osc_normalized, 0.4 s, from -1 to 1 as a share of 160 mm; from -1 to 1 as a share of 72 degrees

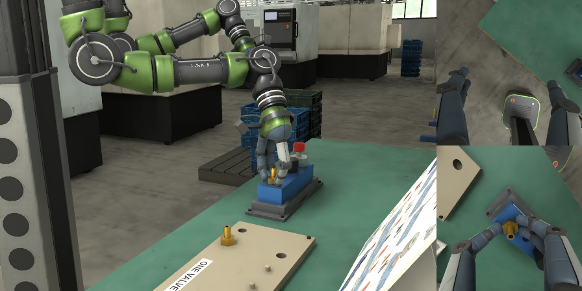R 492 -205 80, -1 0 -100, -32 95 0, 25, tips 0 -21 144, 12 20 146, -12 23 146. L 506 236 219, 37 7 -93, 8 -100 -4, 126, tips 0 75 145, 12 -74 147, -12 -74 147. Base. Camera 376 -1107 397, 0 97 -26, 100 -1 -3

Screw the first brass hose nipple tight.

[0.003, 0.008, -0.005, 0.011, 0.003, 0.612, 0.55, 0.000, -0.012, 0.006, 0.000, 0.019, 0.007, 0.000, 0.000, 0.000, -0.001, -0.002, 0.001, 0.000, 0.000, 0.000, -1.00, 0.000, 0.000, 0.000, 0.000, 0.000, 0.000, 0.000, 0.000, 0.000, 0.000, 0.000, 0.000]
